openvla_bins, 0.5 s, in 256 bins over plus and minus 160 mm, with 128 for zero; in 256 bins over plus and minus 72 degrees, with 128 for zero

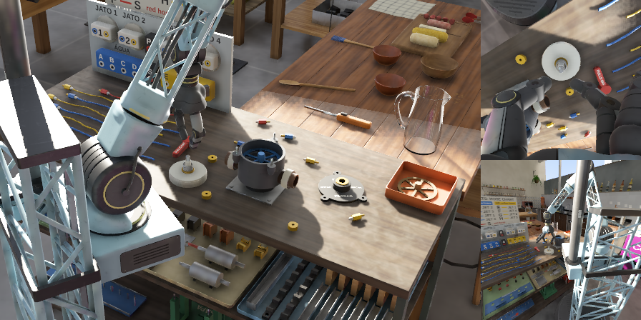R -149 -66 1969, -3 83 56, -53 -49 70, 31, tips 0 -29 176, 30 122 159, 0 26 178, -30 125 157. Base. Camera 2010, 4 -83 -56

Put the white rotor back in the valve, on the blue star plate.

125 138 134 128 128 128 53 128 128 128 128 128 128 128 128 128 128 128 128 128 128 128
